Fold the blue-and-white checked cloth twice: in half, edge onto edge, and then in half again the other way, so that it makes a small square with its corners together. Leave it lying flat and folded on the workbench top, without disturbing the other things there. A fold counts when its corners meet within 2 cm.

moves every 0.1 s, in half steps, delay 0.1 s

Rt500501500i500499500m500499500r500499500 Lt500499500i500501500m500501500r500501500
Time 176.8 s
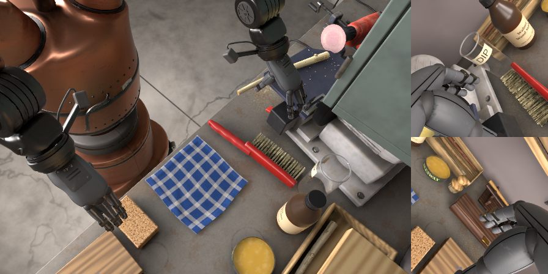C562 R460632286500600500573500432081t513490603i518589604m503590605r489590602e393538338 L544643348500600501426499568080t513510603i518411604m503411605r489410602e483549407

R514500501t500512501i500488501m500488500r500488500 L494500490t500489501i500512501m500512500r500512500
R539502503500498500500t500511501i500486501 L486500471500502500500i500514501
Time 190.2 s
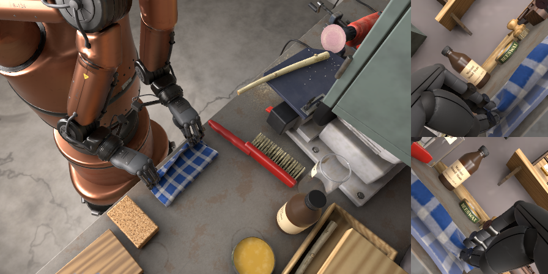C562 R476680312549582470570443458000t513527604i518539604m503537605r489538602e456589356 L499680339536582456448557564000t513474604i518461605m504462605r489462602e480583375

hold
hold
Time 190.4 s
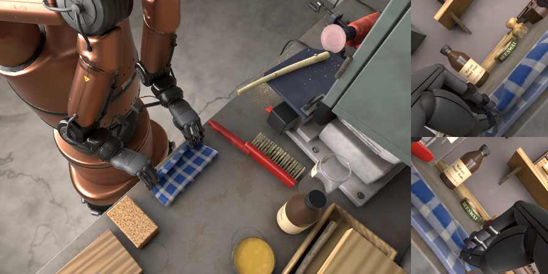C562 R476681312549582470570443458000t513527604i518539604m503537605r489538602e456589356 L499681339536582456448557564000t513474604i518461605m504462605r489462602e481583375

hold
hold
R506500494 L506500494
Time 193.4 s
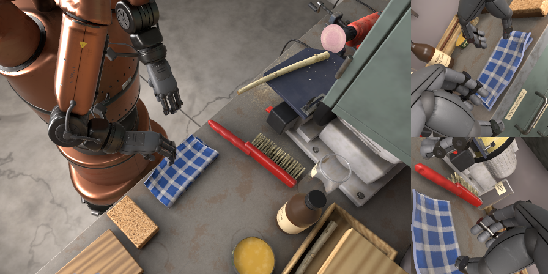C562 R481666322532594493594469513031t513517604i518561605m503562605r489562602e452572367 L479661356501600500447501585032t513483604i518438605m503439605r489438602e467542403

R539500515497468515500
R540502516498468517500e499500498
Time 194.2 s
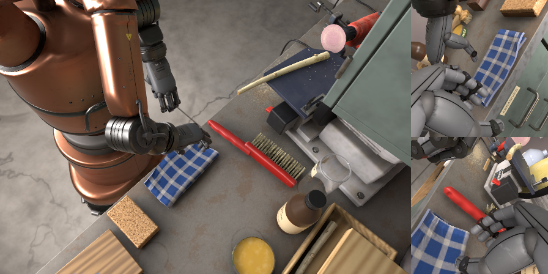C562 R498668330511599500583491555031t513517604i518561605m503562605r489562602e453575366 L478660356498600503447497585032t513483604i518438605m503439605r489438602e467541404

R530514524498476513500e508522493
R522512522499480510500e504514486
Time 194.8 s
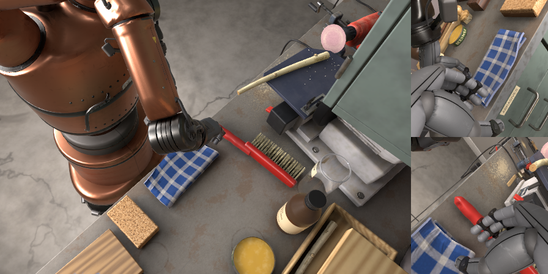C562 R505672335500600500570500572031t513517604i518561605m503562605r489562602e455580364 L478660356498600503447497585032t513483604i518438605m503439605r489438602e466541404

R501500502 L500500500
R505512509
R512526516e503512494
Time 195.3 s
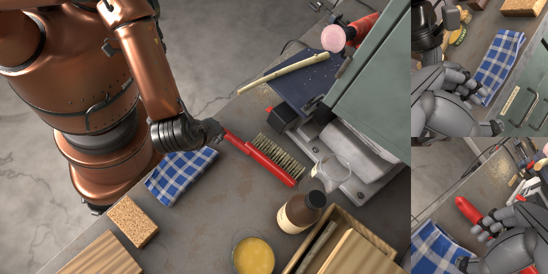C562 R506676338500600500570500572031t513517604i518561605m503562605r489562602e455582362 L478660356498600503447497585032t513483604i518438605m503439605r489438602e466541404

R502540503
R502532503
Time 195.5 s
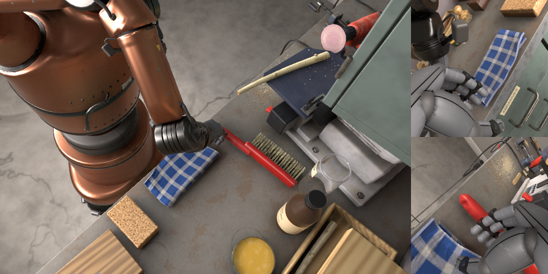C562 R507681338500600500570500572031t513517604i518561605m503562605r489562602e456585361 L478660356498600503447497585032t513483604i518438605m503439605r489438602e467541404

R501522502
R500516500
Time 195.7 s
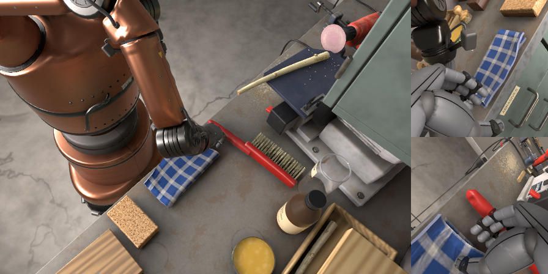C562 R507684338500600500570500572032t513517604i518561605m503562605r489562602e456587361 L478660356498600503447497585032t513483604i518438605m503439605r489438602e466541404

hold
hold
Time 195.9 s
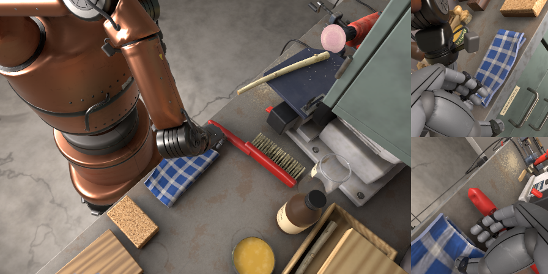C562 R507684338500600499570500572032t513517604i518561605m503562605r489562602e456587361 L478660356498600503447497585032t513483604i518438605m503439605r489438602e466541404

hold
R497508499t499504500i500496500m500495500r500495500
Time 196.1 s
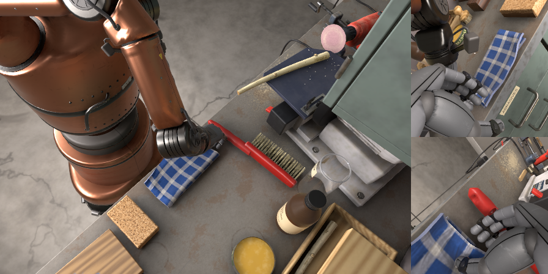C562 R507684338500600499570501572032t513517604i518561605m503562605r489562602e456587361 L478660356498600503447497585032t513483604i518438605m503439605r489438602e467541404

R497504499
Ri500496500m500495500r500495500
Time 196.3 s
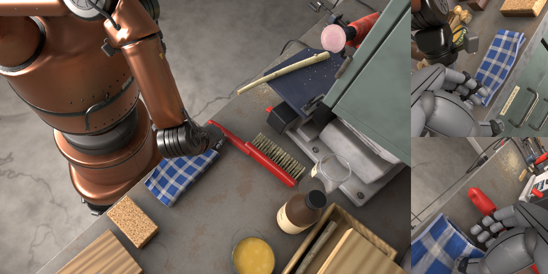C562 R507684338500600499570501572029t513518604i518560605m503559605r489559602e456587361 L478660356498600503447497585032t513483604i518438605m503439605r489438602e467541404

R500504500t500504500i500496500m500495500r500495500
Ri500496500m500495500r500495500
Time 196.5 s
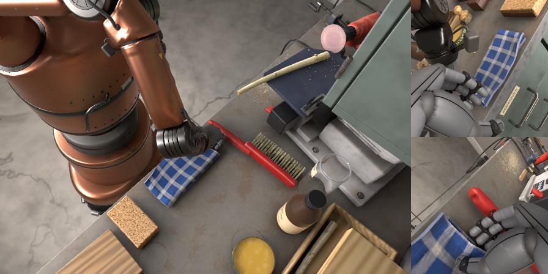C562 R507684338500600499570501572026t513518604i518558605m503557605r489557602e456587361 L478660356498600503447497585032t513483604i518438605m503439605r489438602e466541404

Rt500499500i500496500m500495500r500495500
R501504502i500496500m500495500r500495500
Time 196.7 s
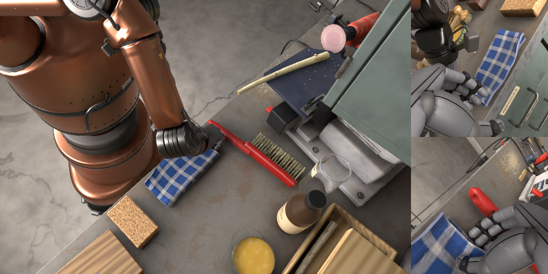C562 R507684338500600499570501572023t513519604i518555605m503554605r489554602e456587361 L478660356498600503447497585032t513483604i518438605m503439605r489438602e466541404

Ri500496500m500495500r500495500
Ri500495500m500495500r500495500
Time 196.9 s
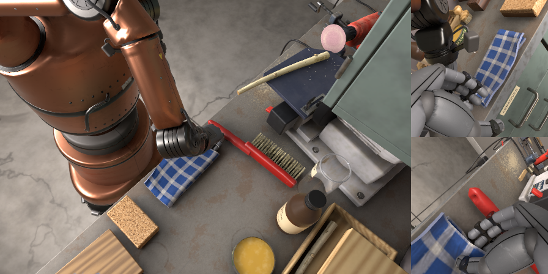C562 R507684338500600499570501572021t513517604i518552605m503550605r489550602e456587361 L478660356498600503447497585032t513483604i518438605m503439605r489438602e466541404

Ri500495500m500495500r500495500
Ri500495500m500495500r500495500
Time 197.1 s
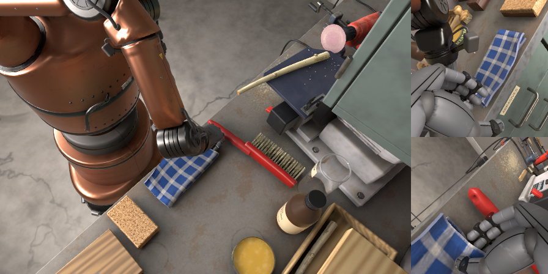C562 R507684338500600499570501572020t513517604i518550605m503548605r489548602e456587361 L478660356498600503447497585032t513483604i518438605m503439605r489438602e466541404

Ri500495500m500494500r500495500
Ri500495500m500494500r500495500
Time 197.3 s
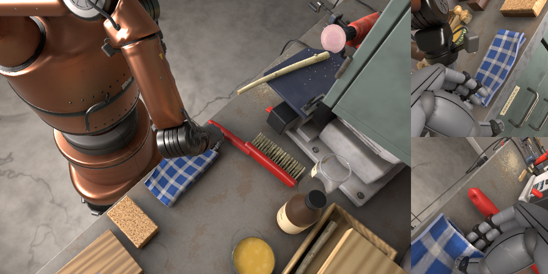C562 R507684338500600499570501572017t513517604i518547605m503545606r489545602e456587361 L478660356498600503447497585032t513483604i518438605m503439605r489438602e466541404

R499502498502500499500i500495500m500494500r500494500
R497492499503500498500i500494499
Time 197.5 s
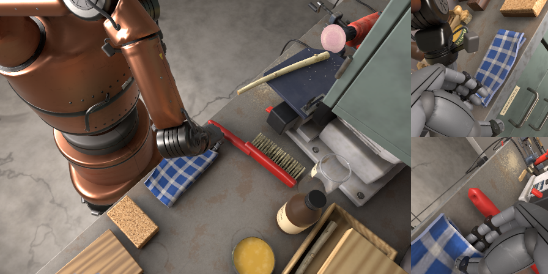C562 R507684338500600499570501572014t513517604i518545606m503542606r489542602e456587361 L478660356498600503447497585032t513483604i518438605m503439605r489438602e466541404

R496480498506500494500i500495498
R493464492512500489500t500507500i499497499m501498499
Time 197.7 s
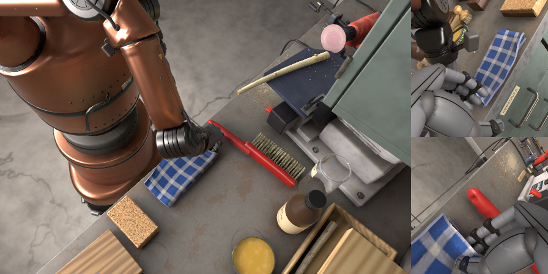C562 R507683338501600501570499572010t513517604i518541605m503538606r489538603e456585360 L478660356498600503447497585032t513483604i518438605m503439605r489438602e466541404

R489456488515500487500t500512498i499497499m501497498
R491470492508500491500t501515497i499495498m501497498
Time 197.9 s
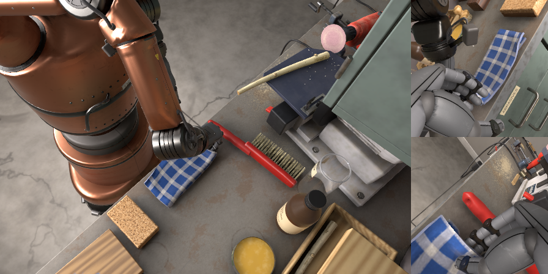C562 R506679337506600506570492571006t513520604i517539604m503538606r489538602e454582356 L478660356498600503447497585032t513483604i518438605m503439605r489438602e466541404

R496490498502500496500t501513497m500497498
R501498502i500494498
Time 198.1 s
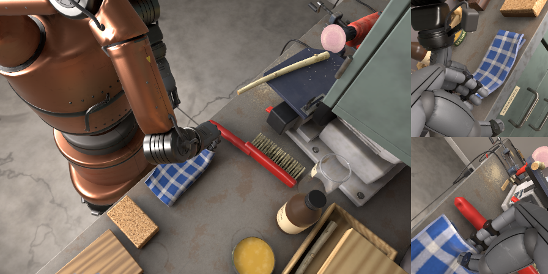C562 R505676337509599508569488571003t513523604i517539604m504538605r489538602e453581356 L478660356498600503447497585032t513483604i518438605m503439605r489438602e466541404

hold
Rt501512497
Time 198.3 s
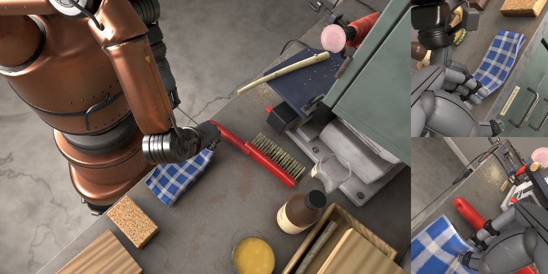C562 R506676337509599508569488571002t513523604i518538604m503538605r489538602e453581356 L478660356498600503447497585032t513483604i518438605m503439605r489438602e466541404

Ri499494497
hold
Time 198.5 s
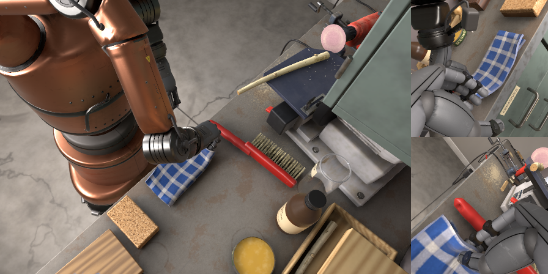C562 R506676337509599508569488571002t513523604i518538604m503538605r489538602e453581356 L478660356498600503447497585032t513483604i518438605m503439605r489438602e466541404

R496496498502500499500
R483480482508500493500
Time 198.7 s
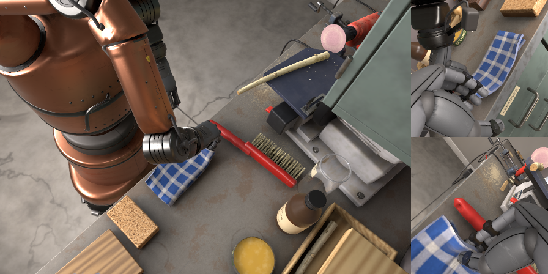C562 R506676337509599508569488571002t513523604i518538604m503538605r489538602e453581356 L478660356498600503447497585032t513483604i518438605m503439605r489438602e466541404

R467468463514498488500t500512497
R451476447519498482500
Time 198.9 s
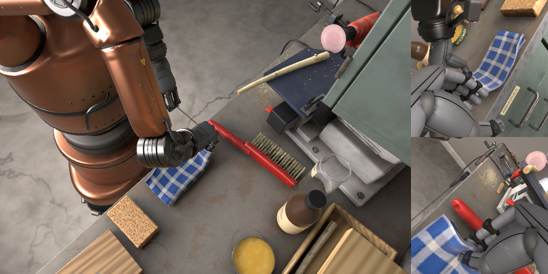C562 R502672333513598514568481571002t513524604i519539604m503538605r489538602e451579351 L478660356498600503447497585032t513483604i518438605m503439605r489438602e466541404

R442494436525500476500t500512497
R441514435527500475500e472544408
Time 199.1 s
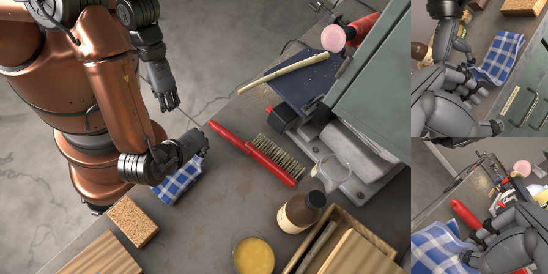C562 R498671328520596520567472569002t513525604i519539605m503538605r489538602e449579346 L478660356498600503447497585032t513483604i518438605m503439605r489438602e466541404

R442530436525498476500e470562413
R447530445523498480500e469566423
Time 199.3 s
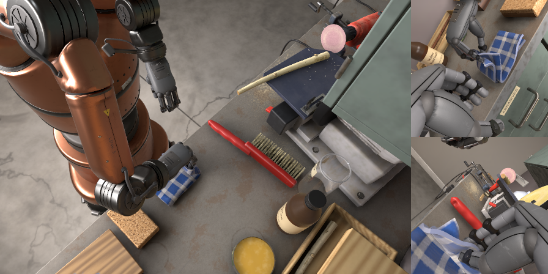C562 R490674320531590532562456565001t514525604i519540605m503538606r489538602e444587331 L478660356498600503447497585032t513483604i518438605m503439605r489438602e467541404

R454524453519498485500
R466514464512500489500
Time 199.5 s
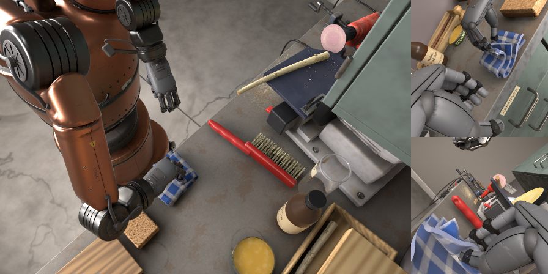C562 R485677315536585539558447562001t514526604i519540605m503538606r489538602e441593324 L478660356498600503447497585032t513483604i518438605m503439605r489438602e466541404

R476508475508500491500
R489504488
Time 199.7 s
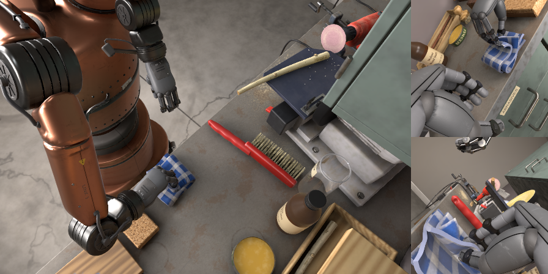C562 R483677312539582541556443560001t514526604i519540605m503538606r489538602e438596321 L478660356498600503447497585032t513483604i518438605m503439605r489438602e466541404

hold
hold
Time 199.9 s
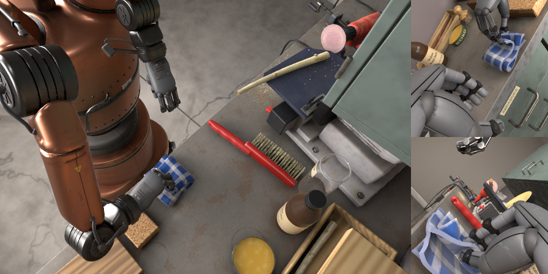C562 R482678311540582542556443560001t514526604i519540605m503538606r489538602e438597320 L478660356498600503447497585032t513483604i518438605m503439605r489438602e466541404

hold
L501500497
L508502477
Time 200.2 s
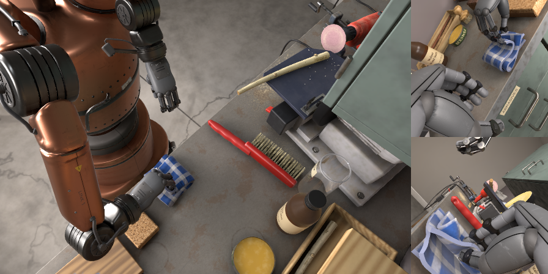C562 R482678311540582542556443560001t514526604i519540605m503538606r489538602e438597320 L478660356498600503447497585032t513483604i518438605m503439605r489438602e466541404

L516506452
L523512429500498500500
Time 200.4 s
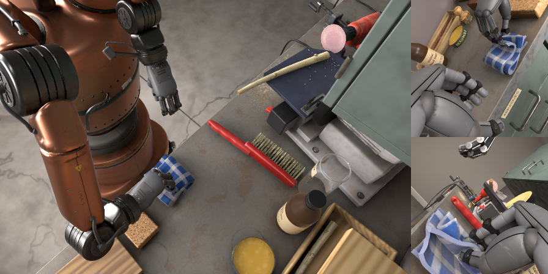C562 R482678312540582542556443560001t514526604i519540605m503538606r489538602e438597320 L480661351498600503447497585032t513483604i518438605m503439605r489438602e466543401

L528518412499498498500
L529524410499498498500
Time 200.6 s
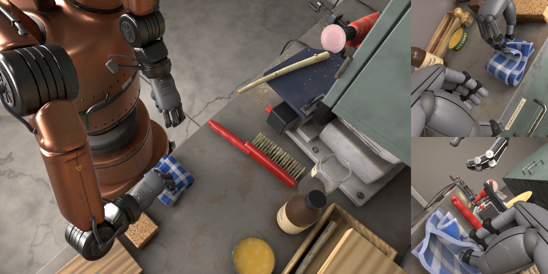C562 R482678311540582542556443560001t514526604i519540605m503538606r489538602e438597320 L482662344498600503447497584032t513483604i518438605m503439605r489438602e466544398

L528532412499498498500
L526544418497496499500
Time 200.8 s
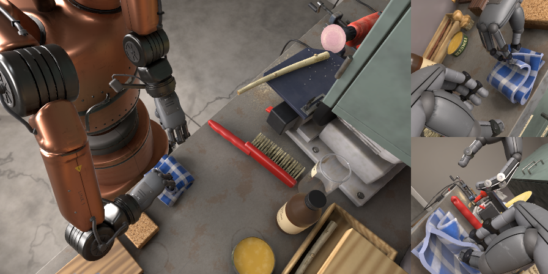C562 R482678311540582542556443560001t514526604i519540605m503538606r489538602e438597320 L486666332499600503446497584032t513483604i518438605m503439605r489438602e464552387

L522554427496496498500
L518558448496496498500
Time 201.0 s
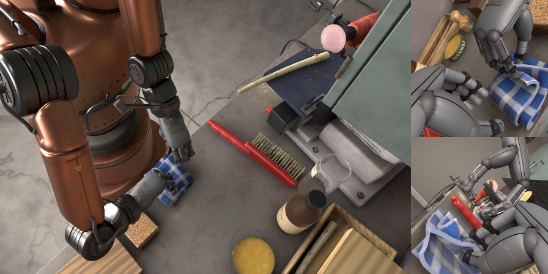C562 R482678311540582542556443560001t514526604i519540605m503538606r489538602e438597320 L489672323499600502445498583032t513483604i518438605m503439605r489438602e464559380

L511554468
L505542485497498499500
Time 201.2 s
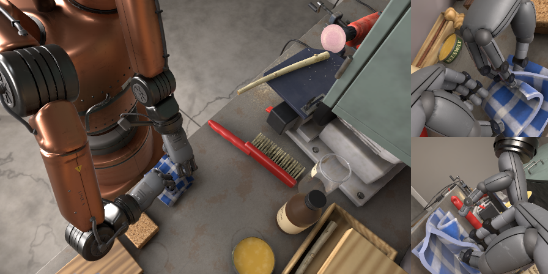C562 R482678311539582542556443560001t514526604i519540605m503538606r489538602e438597320 L490679319500600501444499583032t513483604i518438605m503439605r489438602e465565376

L502530496
L499516498
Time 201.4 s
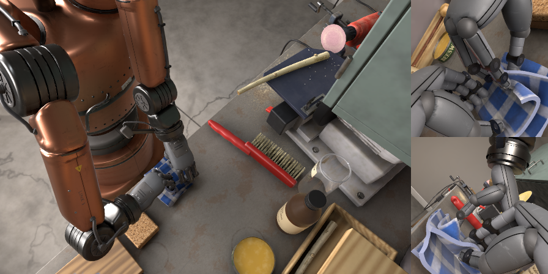C562 R482678311539582542556443560001t514526604i519540605m503538606r489538602e438597320 L491682319500600500443500582032t513483604i518438605m503439605r489438602e466567375

hold
Lm500498501
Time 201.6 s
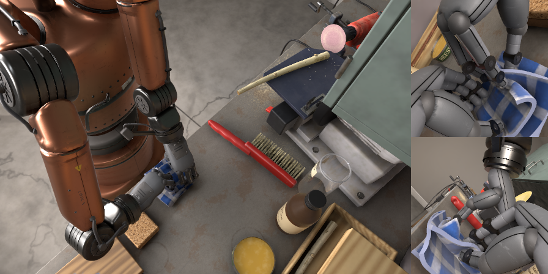C562 R482678312540582542556443560001t514526604i519540605m503538606r489538602e438597320 L491682318500600500443500582031t512483604i518439605m503440605r489438602e466569375

hold
Li500498500m500497501r500499500
Rt500508498i498496498m500500499r500504500 Lt500501500
R496498498t499500500i500508501m500512501r498515502 Lm500496500
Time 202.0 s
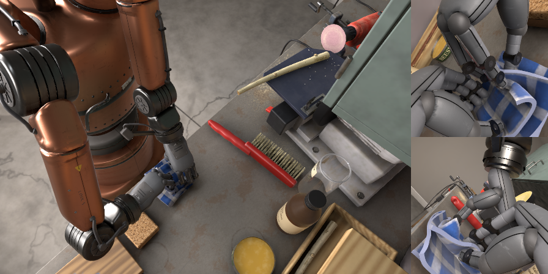C562 R482678312540582542556443560001t514526604i519540605m503538606r489538602e438597320 L491682318500600500443500582031t512483604i518439605m503439605r489438602e466569375

R495498496t499492500i500517501m500518500r499519501 Li500498501m500496501
R497500495t499490501i499519501m500518500r500517500
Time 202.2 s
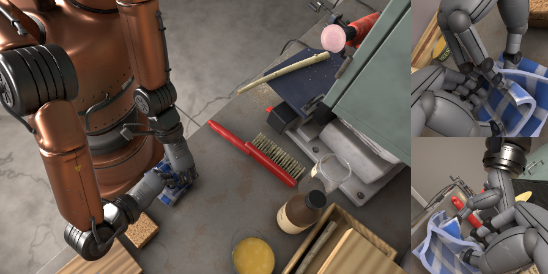C562 R482678311540582542556443560010t513525604i518547606m503548606r488550604e438597320 L490682318500600500443500582032t512483604i518438605m503438605r489437602e466569375

R497500495t500490500i499516499m501513499 Lt501501500i500498500
R494500494t500495500i499508499m501508499r501508499 Li500498500
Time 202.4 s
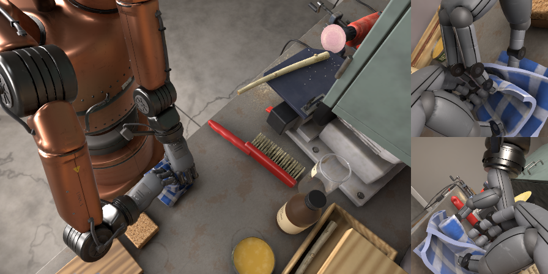C562 R481678311539582542556443560028t512518604i518559606m503558605r489558603e437597320 L490682318500600500443500582032t512483604i517438605m503438605r489437602e466569375

R494500494t500498500m500505500 Lt501501501i500497500
R494500494
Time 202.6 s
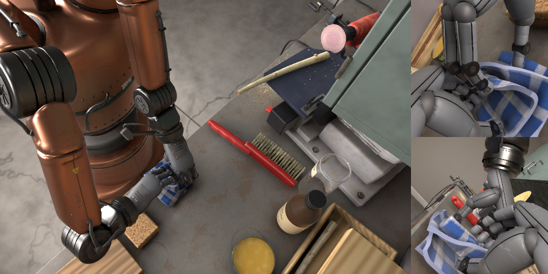C562 R481678310540582542556443560033t513516604i517562605m504561605r489562602e437597319 L490682318500600500443500582032t512483604i517438605m503438605r489437602e466569375

R493498492 Lt501502501
R490498490 L499502503m501497501
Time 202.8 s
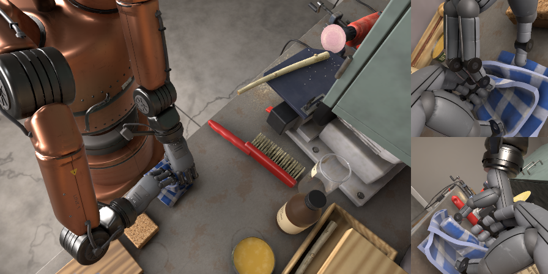C562 R480678309540582542556443560034t512516604i517562605m503563605r489563602e437597319 L490682318500600500443500582032t512483605i517438605m503438605r489437602e466569375

R488498486 L499486505
R487498485 L496464514503502501500
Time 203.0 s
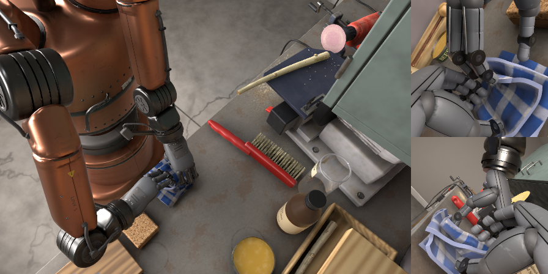C562 R479677308540582542556443560034t512516604i517562605m503563605r489563602e436598318 L490681319500600500443500582033t513483605i517437605m504437606r489437602e466567375

R485488486 L490446534503504501500t501502500i500499500
R485478486 L481438555501504502500i500501500m499501500
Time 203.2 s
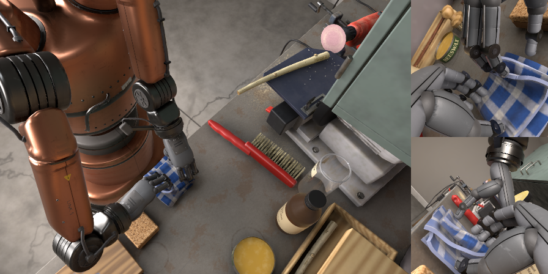C562 R477677306540582542556443560034t512516604i517562605m503563605r489563602e435598317 L490677321500600501444499583036t513484605i517436605m504435606r489437602e465565376

R486466492498510504500 L477442569501504502500t500499499i500502500m499502499
R488454500496524509500 L473452578
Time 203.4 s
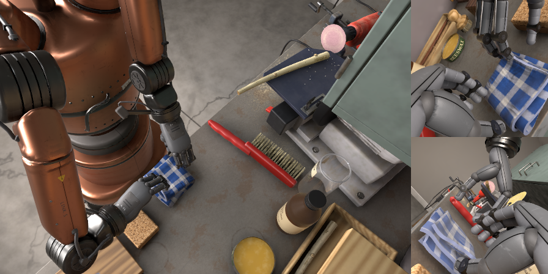C562 R476674305540582541557443559034t512516604i517562605m503563605r489563602e434596317 L488670327499600501445499584036t513485605i517436605m504436606r489437602e465558382

R486448508493530511500 L472462583503502501500
R480450514493530511500 L471468586503502501500
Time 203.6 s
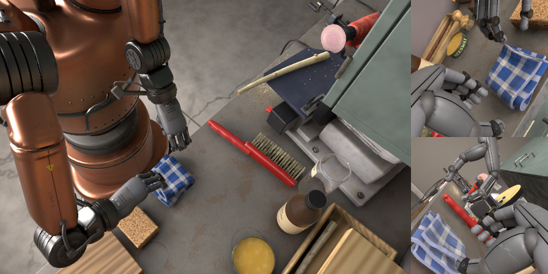C562 R474668305540585533568448552034t512516604i517562605m503563605r489563602e434583320 L484665339499600502446498584033t513484604i517437605m503437605r489437602e465549392

R477454520494530513500e496418544 L474476580503502501500
R474458527494532513500 L477482569
